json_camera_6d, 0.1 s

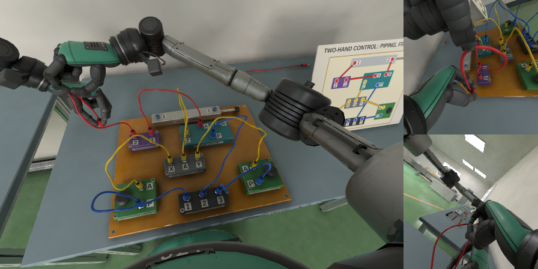R -289 -89 370, -64 67 38, -62 -15 -77, 0, tips 18 39 107, 19 52 108, 7 45 63, -10 43 56, -22 42 51. L -296 -41 499, 10 78 62, -83 40 -38, 7, tips 15 -35 125, 24 -55 126, 6 -59 126, -10 -40 66, -21 -39 60. Base. Head -11 49. Camera 1315, 2 -58 -81
{"right": {"position": [-0.289, -0.089, 0.370], "rotation": [0.462, 0.724, -0.511, -0.616, -0.152, -0.773], "gripper": 0.000, "thumb": [0.018, 0.039, 0.107], "index": [0.019, 0.052, 0.108], "middle": [0.007, 0.045, 0.063], "ring": [-0.010, 0.043, 0.056], "little": [-0.022, 0.042, 0.051]}, "left": {"position": [-0.296, -0.041, 0.499], "rotation": [0.547, 0.475, -0.689, -0.831, 0.405, -0.381], "gripper": 0.007, "thumb": [0.015, -0.035, 0.125], "index": [0.024, -0.055, 0.126], "middle": [0.006, -0.059, 0.126], "ring": [-0.010, -0.040, 0.066], "little": [-0.021, -0.039, 0.060]}, "base": [0.000, 0.000, 0.000], "head": [-0.199, 0.852]}

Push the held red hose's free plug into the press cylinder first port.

{"right": {"position": [-0.287, -0.090, 0.372], "rotation": [0.455, 0.727, -0.514, -0.619, -0.156, -0.769], "gripper": 0.000, "thumb": [0.019, 0.046, 0.102], "index": [0.021, 0.045, 0.103], "middle": [0.007, 0.045, 0.063], "ring": [-0.010, 0.044, 0.056], "little": [-0.021, 0.041, 0.051]}, "left": {"position": [-0.295, -0.041, 0.500], "rotation": [0.547, 0.475, -0.689, -0.831, 0.405, -0.381], "gripper": 0.000, "thumb": [0.015, -0.042, 0.123], "index": [0.023, -0.053, 0.125], "middle": [0.006, -0.055, 0.124], "ring": [-0.010, -0.041, 0.066], "little": [-0.021, -0.039, 0.060]}, "base": [0.000, 0.000, 0.000], "head": [-0.198, 0.852]}
